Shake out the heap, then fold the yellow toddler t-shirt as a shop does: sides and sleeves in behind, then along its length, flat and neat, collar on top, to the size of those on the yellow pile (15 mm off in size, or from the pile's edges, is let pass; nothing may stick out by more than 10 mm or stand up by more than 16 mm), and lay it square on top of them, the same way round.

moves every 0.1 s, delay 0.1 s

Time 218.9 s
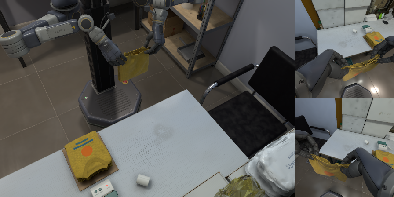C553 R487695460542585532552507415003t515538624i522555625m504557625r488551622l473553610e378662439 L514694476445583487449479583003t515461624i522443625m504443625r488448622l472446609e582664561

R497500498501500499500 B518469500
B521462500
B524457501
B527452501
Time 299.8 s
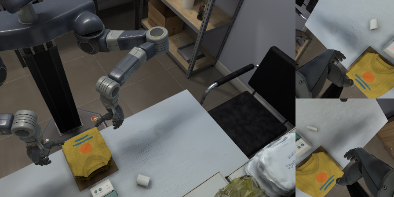C553 R423717349542582540442558443079t515500624i521594626m504594625r487595622l472595607e341653335 L473717381445582482423442474078t515500624i521407626m504406625r487406622l472406607e524653447

R482487516500490500500t500494500i500506500m500507500r500507500l500505498e485511503 L497486521500510500500t500507500i500493500m500493500r500493500l500495498e504508515
R483489516500491500500e486508504 L496488521500509501500t500504500i500497500m500496500r500496500e503503516
R484490515500492500500t501496499i500504499m500506500r500505500l500504498 L495491520500508501500t500506499i500495499m500493500r500494500l500494497e502506513
R485492515501493500500t501496499i500504499m500504500r500504500l499505497 L495493519500508500500r500496500e502507511
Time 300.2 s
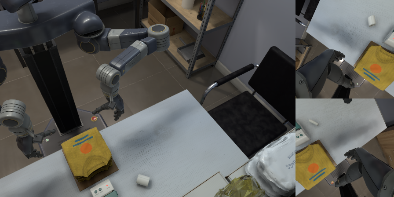C553 R415711356535581546451558435094t514492624i521602626m504601625r487602622l472599605e334655337 L472711391442581490420442486093t515507624i522398626m503400625r487399622l472401605e525655454

R487494514501494500500m500504500r500504500 L495494517500507500500t500504499i500494498m501495500r500496500l500496498
R490496511500495500500 L496496513500505500500
R494498506500497500500 L497498508m500499500
hold
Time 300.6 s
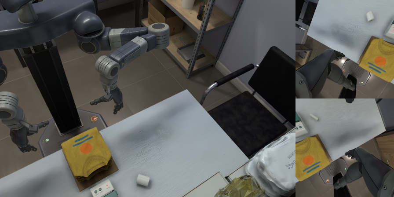C553 R409708361531581550458558431096t515488623i521605625m504606625r487607622l472601604e329655340 L470709398442581496419442495096t515512623i521396625m504394625r487394622l472396603e526657459

hold
hold
hold
L499501495500499501500i500501500r500502500l500501501
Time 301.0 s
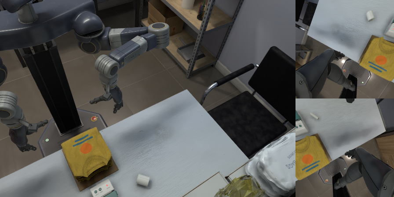C553 R409709362530581550458559431096t515488623i521605625m504606625r487607622l472601604e329655340 L469709399442581496419442495096t515512623i521396625m504394625r487393622l472396602e526656459

L498502488500498501500t500495501i500503501m500502500r500506500l500504502
L497504484500497501500t500497501m500503500r500502500l500502501
L496505481500495501500t500493501i500501500m500509500r500504500l500504502
L496507479500495501500t500494500m500505500r500504500l500505502
